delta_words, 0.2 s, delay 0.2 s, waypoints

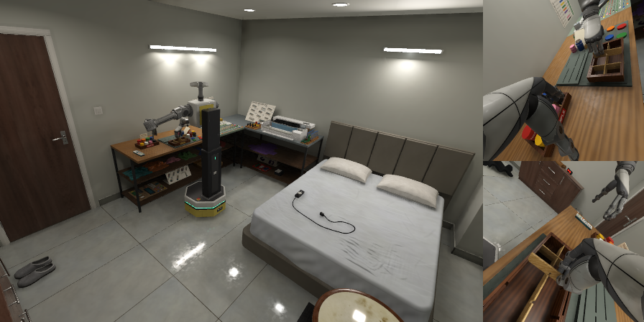R -776 1093 2918, -2 100 6, -61 3 -79, 0, tips 18 46 133, 25 61 134, 7 60 133, -11 43 72. L -995 997 2658, 0 100 0, 9 0 -100, 104, tips 9 10 133, 25 -112 135, 6 -113 135, -11 -113 131. Base. Camera 1179, 2 43 90, 100 -5 0

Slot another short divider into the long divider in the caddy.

R left 2 down 2 near 3 tipnear 1 ccw 1t504519491i499490496m499492495r500500500 L right 0 tipaway 0t500500500m500500500 B500500500
